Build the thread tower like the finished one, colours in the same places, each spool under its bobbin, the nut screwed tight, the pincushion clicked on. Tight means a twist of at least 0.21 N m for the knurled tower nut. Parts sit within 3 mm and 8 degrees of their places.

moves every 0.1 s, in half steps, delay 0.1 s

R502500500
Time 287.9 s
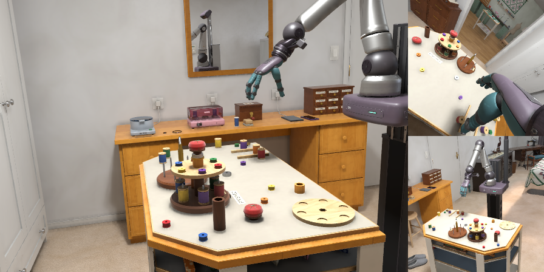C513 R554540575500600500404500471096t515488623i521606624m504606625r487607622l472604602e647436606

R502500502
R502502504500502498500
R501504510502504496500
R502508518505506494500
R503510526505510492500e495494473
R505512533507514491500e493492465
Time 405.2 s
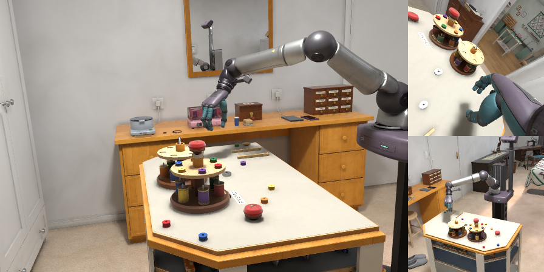C513 R509569591500600500423499436048t515515624i524578625m507578625r490540566l479539559e593500555

R568540609500480500500
R568540609500480500500
R570542610500480498500
R570542610500480498500
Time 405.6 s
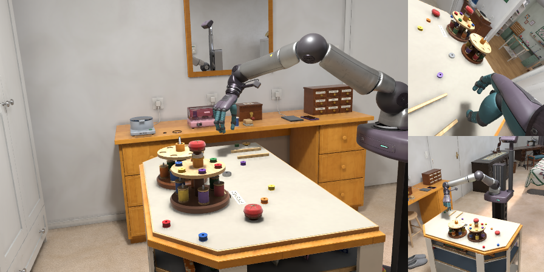C513 R521576610500600500432499427048t515515624i524578625m507578625r490540566l479539559e590502567

R568542607500480500500
R566544607500480500500
R566544605500480500500
R560544595500482500500
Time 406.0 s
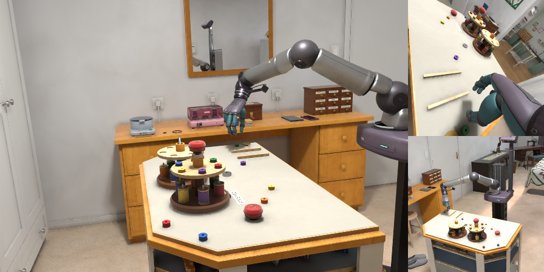C513 R532583629500600500441500419048t515515624i524578625m507578625r490540566l479539559e588507581

R550540577500486500500
R535530551500490500500
hold
hold
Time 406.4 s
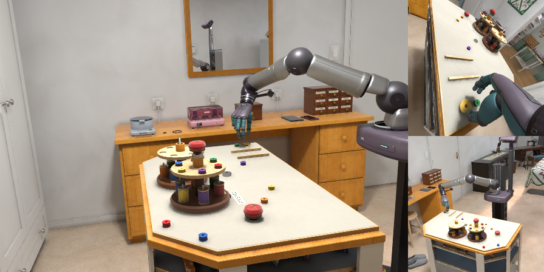C513 R541591643500600499449500414048t515515624i524578625m507578625r490540566l479539559e587513593

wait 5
R502498498
hold
hold
R502516500
R500534500
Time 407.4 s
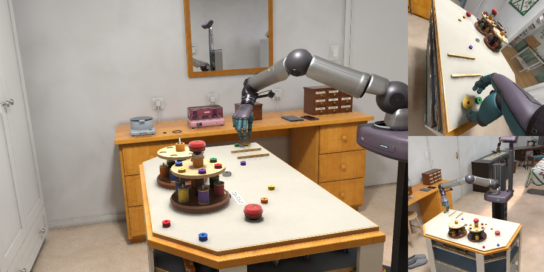C513 R541591644500600500450500414048t515515624i524578625m507578625r490540566l479539559e587514594

R500542500
R500536500
R502524500
R502516500
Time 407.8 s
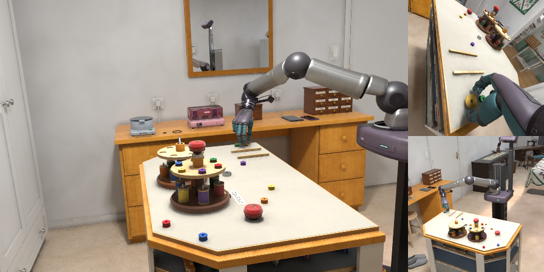C513 R541597644500600500450500414048t515515624i524578625m507578625r490540566l479539559e586517595

hold
hold
R502498498
Rt500511500i500489500m500489500
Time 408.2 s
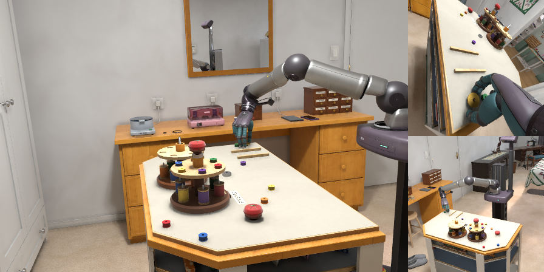C513 R541600644500600500450500414048t515515624i524578625m507578625r490540566l479539559e586518596

Rt501504500i500498500m499499500
Rt500503500i500497500m500497500
Rt500503500i500496500m500495500
Rt500503500i500496500m500495500
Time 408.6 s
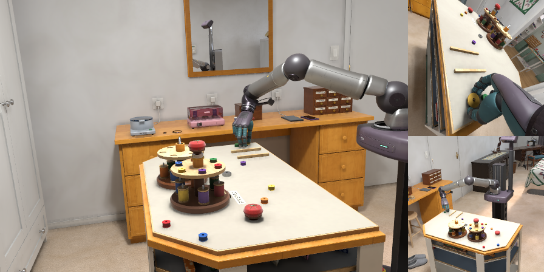C513 R541600644500600500450500414038t515521624i524573625m506574625r490540566l479539559e586518595

Rt500503500i500496500m500495500
Rt500501500i500500501m499500500
Rt500503500i500499500m500498500r500500499l500500499
R502496500r500500497l500500498
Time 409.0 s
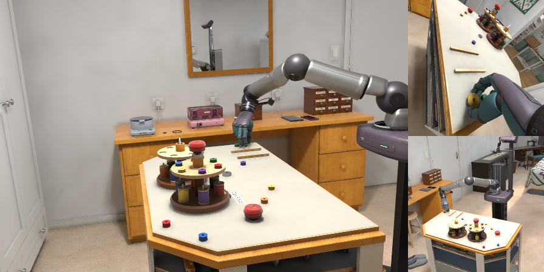C513 R541600644500600500450500414031t515523624i524570626m506569625r490540566l479539559e586518595

R502490500t500504499i500497499m500497499l500500497
R502476498t500504499m500497499r500500497
R500460496r500501498l500501498
R490444478502504500500t500505499r500501498l500501498
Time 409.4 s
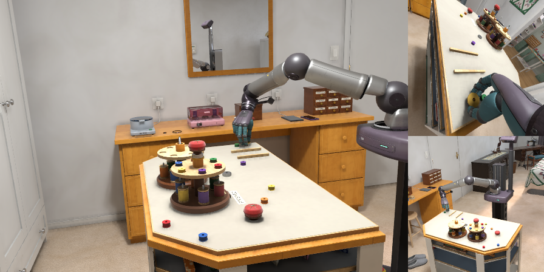C513 R541597644500600500450500414029t515524624i524569625m506568625r490540562l479539556e586517595

R473436449502508500500r500501498
R456434421500514500500m500497499
R444438403500518500500l501500499
R440444397500520500500i499497499r500501499
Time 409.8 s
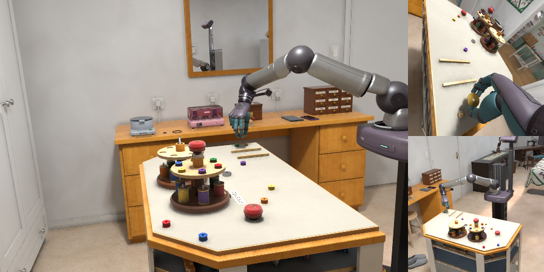C513 R536587636500600500445500416029t515524624i524569625m506568625r490541560l478540555e587511588

R438448395500520500500
R438452395500520500500t500505499e510474416
R438454395500520500500t500506499r499500499l500500499
R438456393500520502500
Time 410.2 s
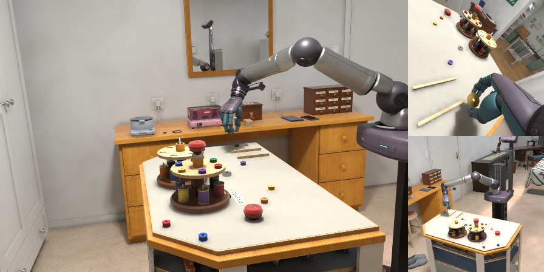C513 R525579618501600500435500424029t515524624i524568625m506568625r490542560l479540554e589504574

R436458393500520502500i500497500m500497499
R436458393500520502500r500501499
R436458393500520500500
R436458393500520500500l500501499
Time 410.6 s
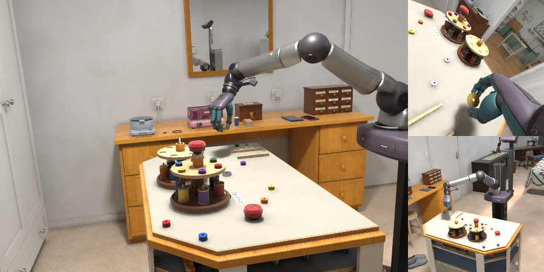C513 R514572599500600500427500432029t515524624i524568625m506568625r490542559l478540553e591501561

R438460393500520502500t501507499
R436460393500520502500m500496499r500500499
R436462391500520502500
R436464391500520502500
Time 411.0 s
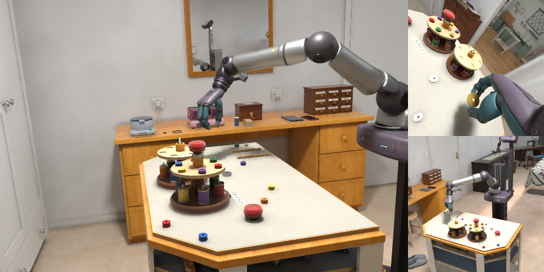C513 R502565581500600500419500441028t515524624i524568625m506568625r490542558l478541552e594501551

R436468391500522502500
R436470391500522500500
R434472391500522500500
R434478391500520500500
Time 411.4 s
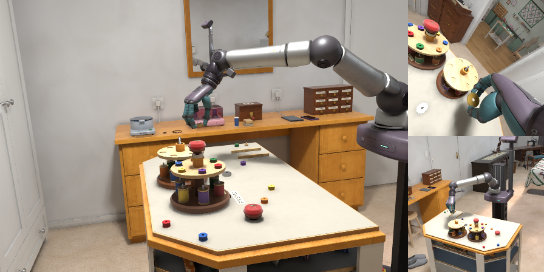C513 R491559562501600500412501452028t515524624i524568625m506567625r490542558l478541552e594504543

R434486389500520502500
R442502401500518502500
R456522421500516502500
R471530451
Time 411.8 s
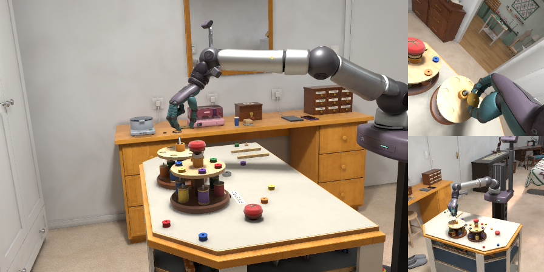C513 R480558543501600501407501462028t515524624i524568625m506567625r490542558l478541552e591512541

R487522476498506502500
hold
hold
hold
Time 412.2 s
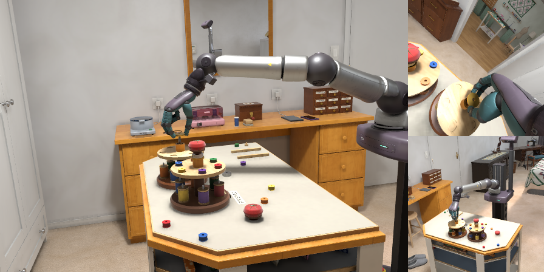C513 R477562539500600500406500466028t515524624i524568625m506567625r490542558l478541552e589517540

hold
hold
hold
R504498506
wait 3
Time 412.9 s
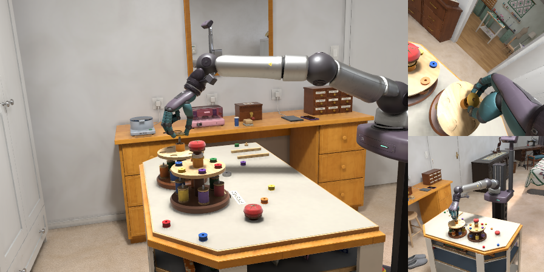C513 R477562539500600500406500466028t515524624i524568625m506567625r490542558l478541552e590517540

R502502504
R500504506500500498500
R500508506
R502508504
R504506500
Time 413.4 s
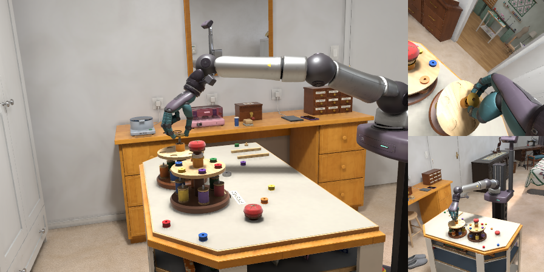C513 R477563540501600500406501466028t515524624i524568625m506567625r490542558l478541552e589518540

R504504500
hold
R502502502
hold
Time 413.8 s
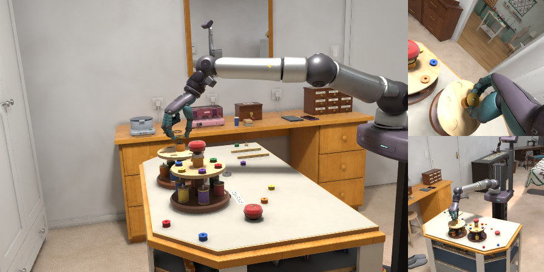C513 R477564539501600500406501466028t515524624i524568625m506567625r490542558l478541552e589518540

Rt499507499m500497499
R502498502
hold
R502502502
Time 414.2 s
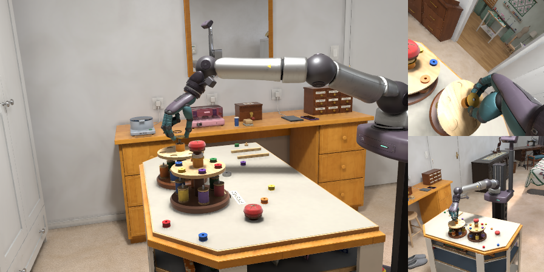C513 R477564539501600500406501466028t514525624i524568625m506568625r490542558l478541552e589518540

R502508502
R502516502
R502520502
R502522502
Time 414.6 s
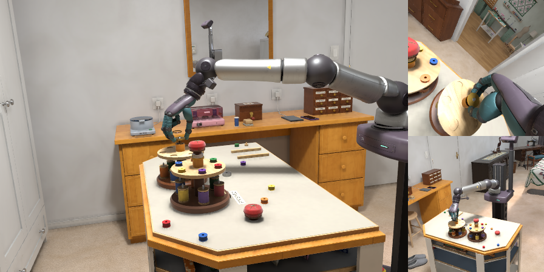C513 R477566539501600500406501466028t514525624i524568625m506568625r490542558l478541552e589519540

R502518502
R502512502t501503500i500498500m500498500
Rt501500500i500499500m500499500
Rt500498500i500502500m500502500
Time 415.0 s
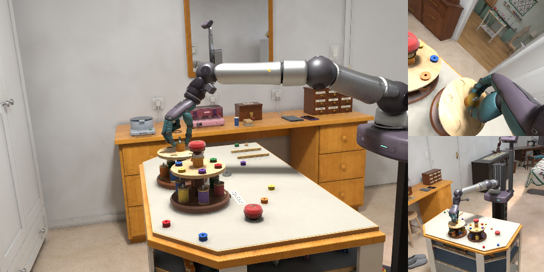C513 R477569539501600500406501466029t514524625i524568626m507568625r490542558l478541552e589520539

Rt499496500i500505500m500505500
Rt500493500i500509500m500509500r500500502l500500502
Rt500494500i500507500r500500503l500499504
Rt501497500i500503500r500499504
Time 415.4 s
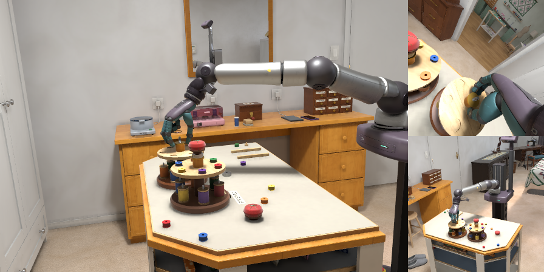C513 R477569539501600500406501466041t514518625i524575626m507575625r490542559l478541553e589520539

Rr500500504l501498503
Rr500500502l501499503
Rr500500502l501499503
R506486502r500500502
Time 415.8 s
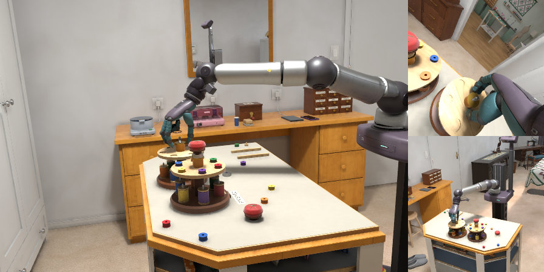C513 R477569539501600500406501466045t515517625i524577626m507577625r490542563l479539558e589520539

R510462504
R526442513r500499501
R552430523r500499501
R579436534
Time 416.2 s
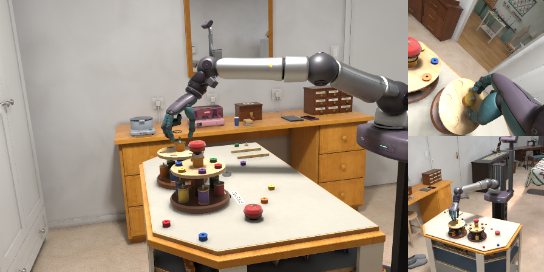C513 R479563541501600500406501466045t515517625i524577626m507577625r490541565l479539559e590517538

R599452540r500499501
R611474546500500500500
R615490548
R617500551
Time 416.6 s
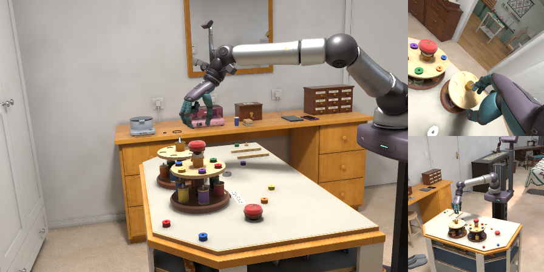C513 R495555547500600500406500466045t515517625i524577626m507577625r490540566l479539559e601504531

R615504550
R615508550
R615510550
R615512548
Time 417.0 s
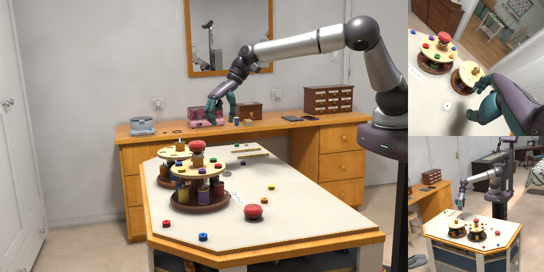C513 R515556555500600500406500466045t515517625i524577626m507577625r490540566l479539559e614492526

R615510548
R607510546
R591508540
R565506529
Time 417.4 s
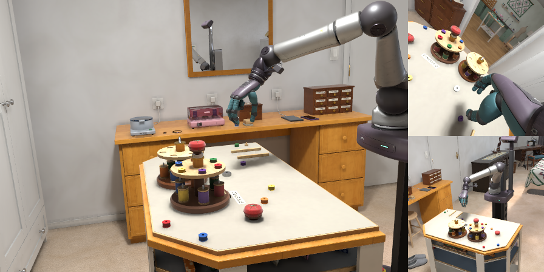C513 R534558563500600500406500466045t515517625i524577626m507577625r490540566l479539559e626483527

R538504517
hold
hold
hold
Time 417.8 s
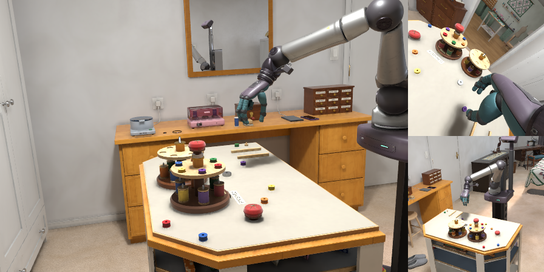C513 R540559566500600500406500466045t515517625i524577626m507577625r490540566l479539559e631480528

B501500500
B509503500
R500498502 B522509500
B537515499
B546519499
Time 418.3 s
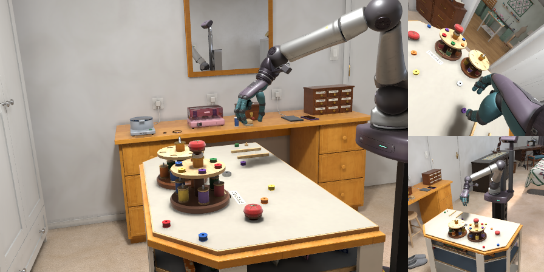C513 R537559564500600500406500466045t515517625i524577626m507577625r490540566l479539559e627480526

B549519499
B545518499
B535514499
B520508500
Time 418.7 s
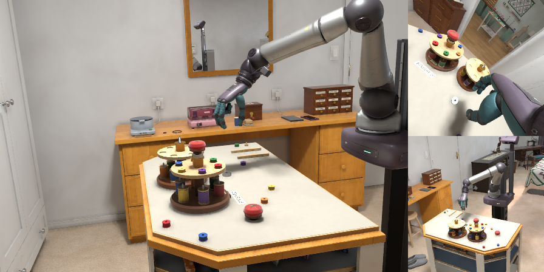C513 R518559552501600500406501466045t515517625i524577626m507577625r490540566l479539559e609480514

hold
hold
hold
hold
